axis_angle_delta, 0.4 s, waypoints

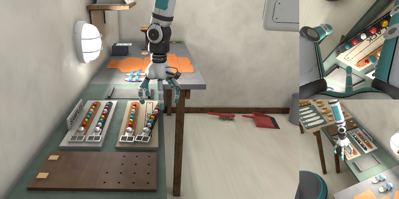R 512 -33 47, 0 0 -100, 98 21 0, 118, tips 0 -70 147, 113 -37 129, 39 53 147, -39 53 147, -113 -37 129. Base. Camera 134 798 437, 41 -82 -40, -90 -44 -1

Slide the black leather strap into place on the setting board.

position: 0.0 0.0 -0.8; gripper: 8.9; thumb: 0.0 1.3 0.0; index: 0.0 0.0 0.0; middle: -1.1 -1.4 0.0; ring: 1.1 -1.4 0.0; little: 0.0 0.1 0.0
base: 0.0 0.0 0.0
